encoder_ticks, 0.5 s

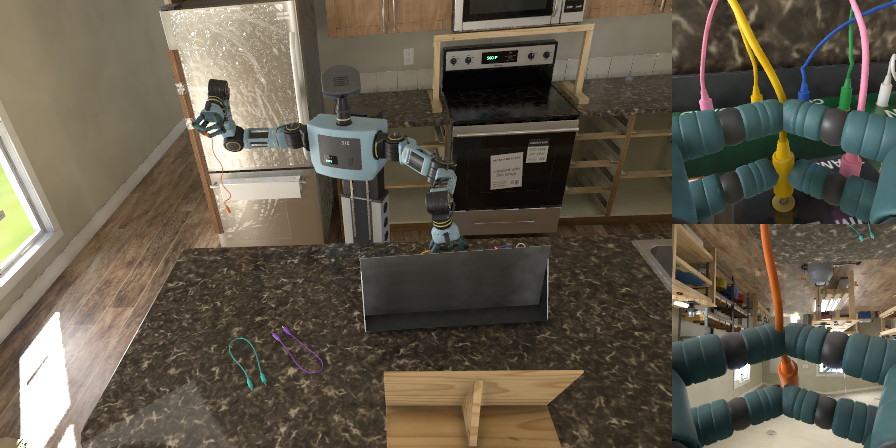R joints 79 68 -17 104 -95 99 103, 478 -364 486, 79 22 -58, -26 96 0, 0, tips 19 -4 108, 19 5 108, -19 4 105, -19 -6 105. L joints 85 61 -70 54 67 -107 -76, 492 571 171, -13 17 -98, -42 88 21, 0, tips 19 5 108, 19 -6 107, -19 -10 107, -19 10 107. Torso joints 764. Base. Camera 1768 862 1146, -74 -41 -54, -43 90 -8
2944,2825,1855,3233,963,3174,3223,0,19,-4,108,19,5,108,-19,4,105,-19,-6,105,3017,2740,1249,2662,2814,832,1187,0,19,5,108,19,-6,107,-19,-10,107,-19,10,107,764,0,0,2048

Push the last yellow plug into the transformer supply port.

2949,2817,1847,3227,955,3174,3221,1,19,8,97,19,-13,90,-19,-9,93,-19,8,93,3044,2666,1238,2526,2780,855,1127,0,19,-8,96,19,12,90,-19,8,91,-19,-7,92,764,0,0,2048
